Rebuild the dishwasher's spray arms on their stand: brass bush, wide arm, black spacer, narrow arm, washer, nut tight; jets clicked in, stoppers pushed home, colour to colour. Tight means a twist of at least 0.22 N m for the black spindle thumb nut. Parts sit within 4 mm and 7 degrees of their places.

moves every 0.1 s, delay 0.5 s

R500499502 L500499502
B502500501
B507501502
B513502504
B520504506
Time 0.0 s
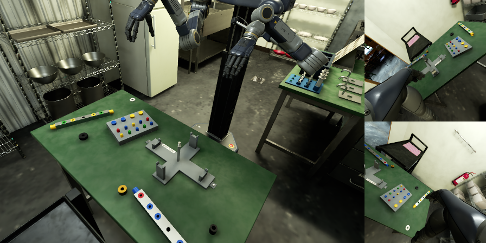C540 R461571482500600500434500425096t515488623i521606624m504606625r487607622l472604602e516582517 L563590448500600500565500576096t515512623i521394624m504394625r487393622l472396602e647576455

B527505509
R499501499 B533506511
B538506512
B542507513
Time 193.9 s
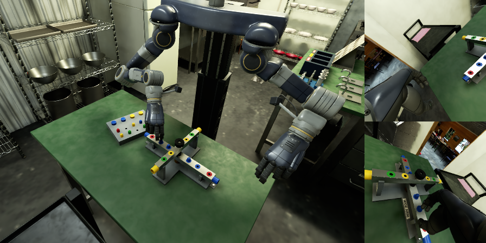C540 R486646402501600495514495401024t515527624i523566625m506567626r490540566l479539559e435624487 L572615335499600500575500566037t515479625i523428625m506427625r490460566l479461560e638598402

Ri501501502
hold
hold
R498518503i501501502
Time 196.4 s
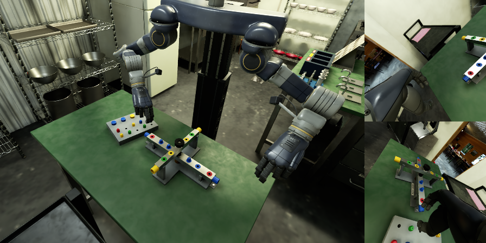C540 R468640425500600499547499412034t515522624i524571626m506571625r490540566l478539559e430603521 L571615335499600500575500566037t515479625i523428625m506427625r490460566l479461560e638598402

R500507502
R500504501
R500502501
hold
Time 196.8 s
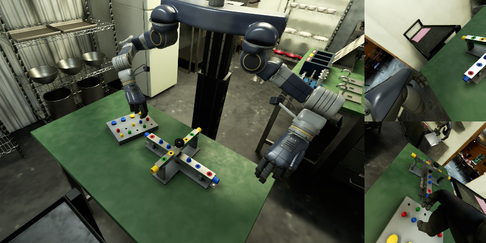C540 R460644434500600500560500420034t515522624i524571626m506571625r490540566l478539559e434599530 L571615335499600500575500566037t515479625i523428625m506427625r490460566l479461560e638598402

hold
R501509501t500504500i500495500m500497500
R501517501i500494500m500496500e499498498
R500518500t500504500i500494499m500496500e492490497
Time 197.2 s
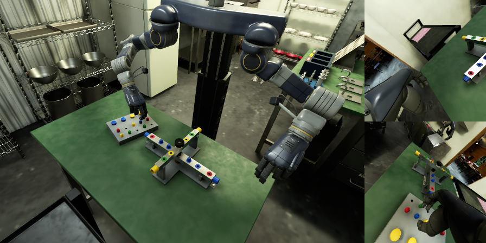C540 R459647435500600500561500421034t515522624i524571626m506571625r490540566l478539559e434599530 L571615335499600500575500566037t515479625i523428625m506427625r490460566l479461560e638598402

R500515501500500499500t500504500i500494499m500496500e491488497
R500511501t500504500i500495500m500496500e492490497
R500507501500500500500t500504500m500496500e494492497
Rt500504500i500496500m500496500
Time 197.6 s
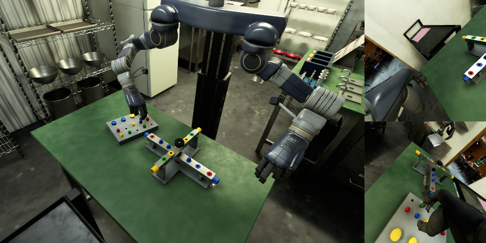C540 R460650435500600500561500421030t515524624i524568626m506569625r490540566l478539559e434599530 L571615335499600500575500566037t515479625i523428625m506427625r490460566l479461560e638598402

Rt500504500i500495500m500496500
R500500501t500504500i500495500m500496500
Rt500504500i500495500m500496500
Rt500504500i500499500m500496500
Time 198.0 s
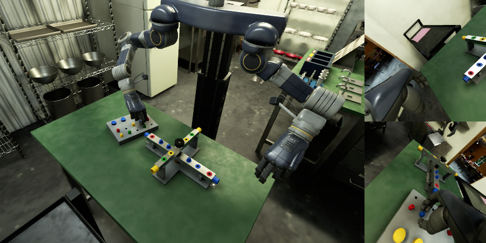C540 R460655435501600500561500421020t515529624i524562625m506565625r490540566l478539559e431595530 L571615335499600500575500566037t515479625i523428625m506427625r490460566l479461560e638598402

Rt500499500m500498500
Rt500508497i499495498m500497498r500500499l501500499
Rt501516494i498490496m500494496r500500497l501500497
hold
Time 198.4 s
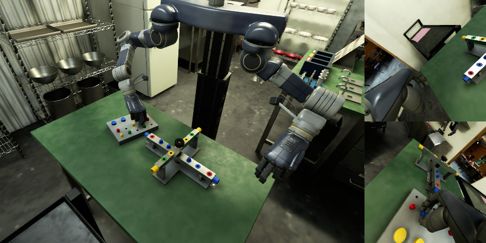C540 R460656435500600500561500421010t515534624i524557626m506559625r490540566l478539559e431594529 L571615335499600500575500566037t515479625i523428625m506427625r490460566l479461560e638598402

Ri498492497m500493497r500500497l501500497
R500499501r500500497
R500497501t502515495r500500497l500500498
R500494501t503515495m499492497r500500497l500500498
